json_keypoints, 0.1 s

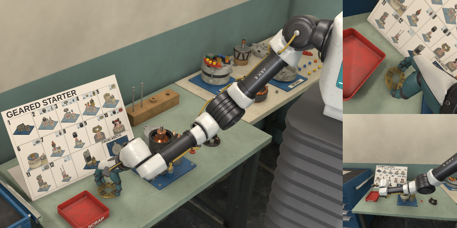R 396 -593 18, 0 0 -100, -9 -100 0, 63, tips 15 8 125, 24 88 125, 6 85 125, -9 39 58, -21 39 53. Base. Camera 1276 211 1107, -70 -46 -56, -57 82 5
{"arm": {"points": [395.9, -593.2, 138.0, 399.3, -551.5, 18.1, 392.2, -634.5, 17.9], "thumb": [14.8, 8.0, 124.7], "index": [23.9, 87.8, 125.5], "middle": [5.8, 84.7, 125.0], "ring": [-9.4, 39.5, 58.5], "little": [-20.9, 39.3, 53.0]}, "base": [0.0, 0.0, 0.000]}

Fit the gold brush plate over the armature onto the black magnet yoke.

{"arm": {"points": [397.2, -592.7, 155.9, 399.7, -558.3, 36.0, 394.4, -626.8, 35.9], "thumb": [16.2, 19.5, 124.1], "index": [22.9, 81.1, 125.5], "middle": [6.2, 79.8, 124.3], "ring": [-9.9, 40.1, 57.5], "little": [-20.9, 40.3, 51.4]}, "base": [0.1, 0.0, 0.000]}
